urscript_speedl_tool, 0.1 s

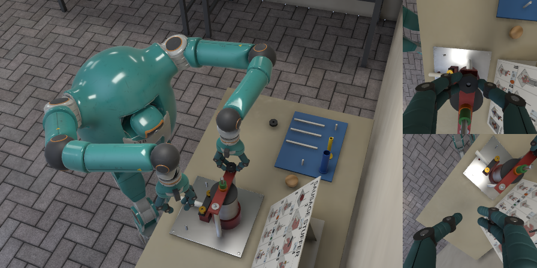R -175 1112 659, -1 100 1, 93 0 37, 27, tips 0 -22 145, 12 22 147, -12 21 147. L -18 1241 878, 0 100 0, 94 0 -35, 26, tips 0 21 145, 12 -21 146, -12 -23 147. Base. Camera 1463, -7 77 63, 100 10 0

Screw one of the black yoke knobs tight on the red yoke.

speedl(in_tool([0.000, 0.000, 0.000, 0.00, 0.00, 0.00]), a=5) # right
rq_move(200) # right
set_thumb([0.000, 0.000, 0.000]) # right
set_index([0.000, 0.000, 0.000]) # right
set_middle([0.000, 0.000, 0.000]) # right
speedl(in_tool([-0.007, -0.003, 0.000, 0.00, 0.01, 2.24]), a=5) # left
rq_move(232) # left
set_thumb([0.000, 0.000, 0.000]) # left
set_index([0.000, 0.000, 0.000]) # left
set_middle([0.000, 0.000, 0.000]) # left
set_base([0.000, 0.000, 0.00])
